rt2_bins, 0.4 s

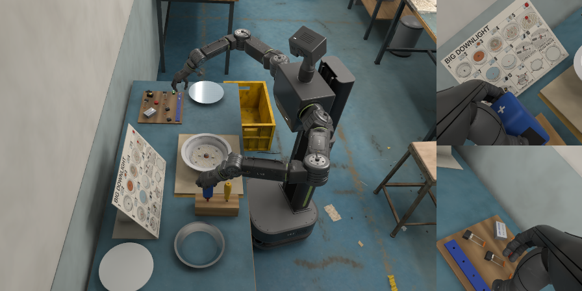R 540 -388 137, -1 1 -100, 100 -2 -1, 34, tips 13 16 104, 20 63 106, 5 63 105, -8 34 55, -18 33 50. L 576 295 178, -3 -12 -99, -96 29 -1, 38, tips 14 -12 105, 21 -63 105, 6 -62 105, -9 -36 47, -18 -35 42. Base. Camera 847 1167 1410, -22 -64 -74, -96 28 5

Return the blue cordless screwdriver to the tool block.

0 182 100 89 128 127 75 147 128 128 128 128 128 128 128 128 128 128 128 128 128 128 128 128 128 133 128 128 128 115 127 136 128 128 122 128 128 123 129 128 128 128 128 128 128 128 128 128
